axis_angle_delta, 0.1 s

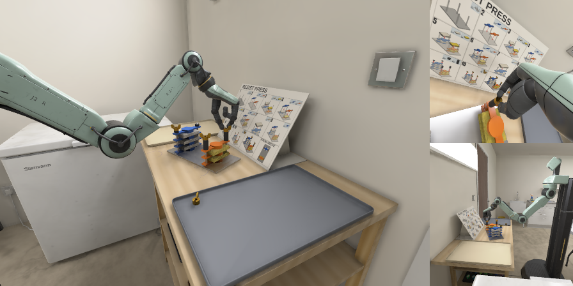R 753 89 139, 1 1 -100, 94 -34 1, 2, tips 9 39 146, 23 68 148, 9 53 76, -14 50 69. Base. Camera 388 -594 373, 39 84 -37, 90 -43 -2

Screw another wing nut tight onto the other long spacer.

position: -0.2 -0.3 -0.1; rotation: -0.23 0.21 -0.95 3.4; gripper: 0.0; thumb: 1.0 0.3 0.1; index: -0.2 -0.2 -0.1; middle: 0.0 0.0 0.0; ring: 0.0 0.0 -0.1
base: 0.0 0.0 0.0
